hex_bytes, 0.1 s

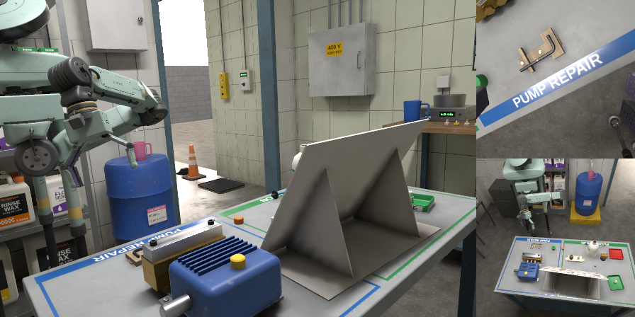R -310 178 748, 27 95 -18, -96 24 -17, 120. Base. Camera 361, -1 20 98, 100 6 0

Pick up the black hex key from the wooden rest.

8597B480B7FE8389AD000800800800
